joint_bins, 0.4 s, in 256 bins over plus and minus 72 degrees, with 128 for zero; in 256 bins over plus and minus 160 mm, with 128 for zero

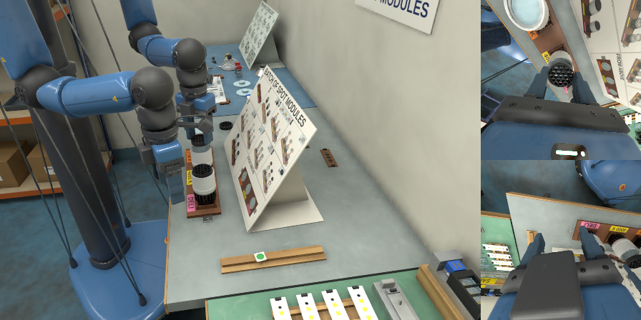R joints 5 1 103 0 -105 127, 440 -251 157, 0 0 -100, -74 67 0, 71. L joints -37 5 96 0 -102 -62, 390 -16 144, 0 1 -100, 99 -16 0, 48. Torso joints 835. Base. Camera 798 -732 605, -31 77 -56, 94 35 -4

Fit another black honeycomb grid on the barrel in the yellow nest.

128 128 128 128 128 128 191 128 128 128 128 128 127 103 128 128 128 128
